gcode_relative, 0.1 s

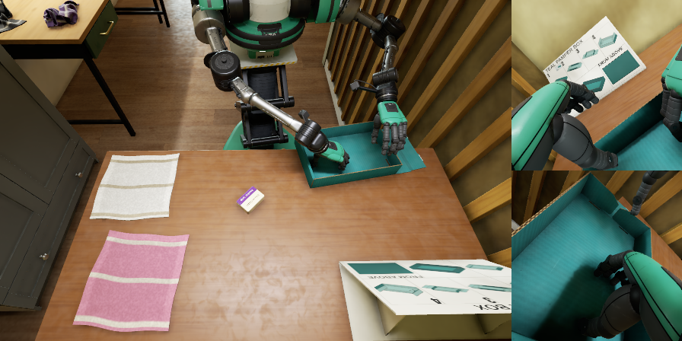R 574 125 17, 0 1 -100, 1 100 1, 73, tips 15 7 124, 21 89 126, 3 99 126, -13 89 121, -27 91 108. L 601 272 119, 49 -11 -87, -85 15 -50, 81, tips 15 1 124, 21 -95 126, 4 -95 126, -12 -95 122, -28 -96 106. Base. Camera 1051 -213 774, -54 9 -84, 17 99 0

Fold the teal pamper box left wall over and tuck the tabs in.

T1 G91 G1 X-2.2 Y-9.2 Z0.1 A0.0 B0.0 C0.0 S73.0
T1 M100 (thumb) -0.5 1.1 0.0
T1 M100 (middle) 0.3 4.6 -1.1
T2 G91 G1 X-14.4 Y-0.8 Z4.2 A-0.3 B-1.8 C-0.7 S88.0
T2 M100 (thumb) 0.0 -2.6 0.0
T2 M100 (index) 0.0 1.7 0.0
T2 M100 (middle) 0.0 1.7 0.0
T2 M100 (ring) 0.0 1.7 0.0
T2 M100 (little) -0.1 1.3 0.9
